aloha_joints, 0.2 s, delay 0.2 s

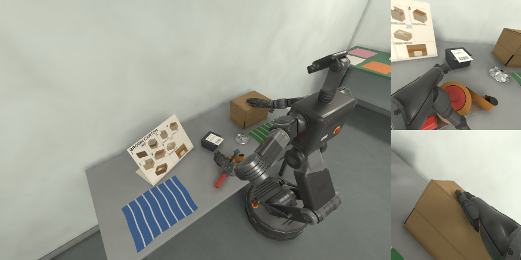R joints 45 40 -71 122 -1 -64 68, 462 -59 937, 41 15 -90, 86 26 44, 29, tips 56 104 74, 27 144 97, 4 153 102, -18 145 97, -40 123 85. L joints 73 112 -128 118 31 16 83, 226 391 878, 18 -65 -74, -96 -26 0, 96, tips 15 33 109, 21 -127 109, 4 -128 109, -12 -127 108, -30 -122 87. Torso joints 348. Base. Camera -389 914 1876, 67 -33 -67, -50 -86 -8
[1.268, 1.961, -2.231, 2.062, 0.533, 0.276, 1.440, 1.00, 0.015, 0.033, 0.109, 0.021, -0.127, 0.109, 0.004, -0.128, 0.109, -0.012, -0.127, 0.108, -0.030, -0.122, 0.087, 0.781, 0.691, -1.248, 2.129, -0.021, -1.114, 1.192, 0.31, 0.056, 0.104, 0.074, 0.027, 0.144, 0.097, 0.004, 0.153, 0.102, -0.018, 0.145, 0.097, -0.040, 0.123, 0.085, 0.348, 0.000, 0.000, 0.000]

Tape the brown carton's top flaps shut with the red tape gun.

[1.435, 1.918, -2.426, 1.994, 0.600, 0.288, 1.339, 1.00, 0.015, 0.029, 0.113, 0.021, -0.120, 0.115, 0.004, -0.122, 0.115, -0.012, -0.120, 0.113, -0.029, -0.118, 0.092, 0.789, 0.689, -1.252, 2.120, 0.013, -1.119, 1.181, 0.15, 0.056, 0.104, 0.074, 0.027, 0.141, 0.099, 0.005, 0.147, 0.108, -0.018, 0.143, 0.100, -0.040, 0.123, 0.086, 0.348, 0.000, 0.000, 0.000]
